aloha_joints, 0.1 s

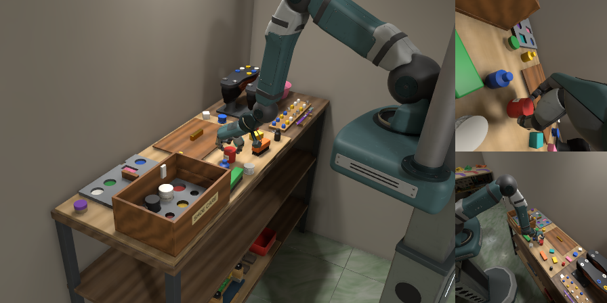R joints -3 59 114 -37 -35, 589 20 57, 22 -34 -91, 86 51 2, 23, tips 15 19 124, 15 70 125, 7 44 71. Torso joints 770. Base. Camera -247 961 774, 58 -65 -50, -73 -69 4
[-0.051, 1.024, 1.987, -0.642, -0.619, 0.24, 0.015, 0.019, 0.124, 0.015, 0.070, 0.125, 0.007, 0.044, 0.071, 0.770, 0.000, 0.000, 0.000]

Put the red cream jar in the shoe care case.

[-0.054, 0.954, 2.026, -0.612, -0.620, 0.09, 0.016, 0.035, 0.121, 0.017, 0.054, 0.121, 0.007, 0.044, 0.069, 0.770, 0.000, 0.000, 0.000]
